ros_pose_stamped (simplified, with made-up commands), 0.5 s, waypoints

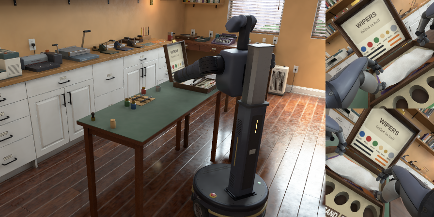R 730 -145 861, 23 30 -93, 72 59 37, 28, tips 15 25 124, 24 68 125, 6 68 125, -10 40 66, -21 39 59. L 634 12 853, 38 8 -92, -81 -46 -37, 28, tips 15 -25 125, 23 -69 126, 7 -69 125, -10 -40 66, -21 -39 60. Base. Camera -1413 1160 1510, 85 -37 -37, -39 -92 3
right_pose: {position: {x: 0.7300, y: -0.1454, z: 0.8612}, orientation: {x: 0.412, y: 0.891, z: 0.186, w: 0.041}}
right_gripper: {position: 0.0279}
right_thumb: {thumb_x: 0.0149, thumb_y: 0.0255, thumb_z: 0.1244}
right_index: {index_x: 0.0238, index_y: 0.0682, index_z: 0.1255}
right_middle: {middle_x: 0.0064, middle_y: 0.0685, middle_z: 0.1251}
right_ring: {ring_x: -0.0103, ring_y: 0.0401, ring_z: 0.0658}
right_little: {little_x: -0.0214, little_y: 0.0392, little_z: 0.0592}
left_pose: {position: {x: 0.6337, y: 0.0119, z: 0.8533}, orientation: {x: -0.842, y: 0.502, z: -0.147, w: 0.132}}
left_gripper: {position: 0.0283}
left_thumb: {thumb_x: 0.0145, thumb_y: -0.0253, thumb_z: 0.1247}
left_index: {index_x: 0.0235, index_y: -0.0688, index_z: 0.1258}
left_middle: {middle_x: 0.0065, middle_y: -0.0685, middle_z: 0.1254}
left_ring: {ring_x: -0.0097, ring_y: -0.0402, ring_z: 0.0661}
left_little: {little_x: -0.0210, little_y: -0.0389, little_z: 0.0595}
base: {forward: 0.0000, left: 0.0000, turn_left: 0.000}

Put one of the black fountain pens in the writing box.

right_pose: {position: {x: 0.7119, y: -0.1619, z: 0.8987}, orientation: {x: 0.418, y: 0.897, z: 0.143, w: 0.019}}
right_gripper: {position: 0.0303}
right_thumb: {thumb_x: 0.0150, thumb_y: 0.0250, thumb_z: 0.1244}
right_index: {index_x: 0.0238, index_y: 0.0695, index_z: 0.1255}
right_middle: {middle_x: 0.0063, middle_y: 0.0689, middle_z: 0.1251}
right_ring: {ring_x: -0.0104, ring_y: 0.0401, ring_z: 0.0657}
right_little: {little_x: -0.0216, little_y: 0.0395, little_z: 0.0586}
left_pose: {position: {x: 0.6126, y: 0.0069, z: 0.8897}, orientation: {x: -0.850, y: 0.505, z: -0.123, w: 0.088}}
left_gripper: {position: 0.0304}
left_thumb: {thumb_x: 0.0146, thumb_y: -0.0241, thumb_z: 0.1242}
left_index: {index_x: 0.0235, index_y: -0.0690, index_z: 0.1260}
left_middle: {middle_x: 0.0065, middle_y: -0.0689, middle_z: 0.1254}
left_ring: {ring_x: -0.0097, ring_y: -0.0399, ring_z: 0.0660}
left_little: {little_x: -0.0216, little_y: -0.0388, little_z: 0.0596}
base: {forward: 0.0000, left: 0.0000, turn_left: -0.001}
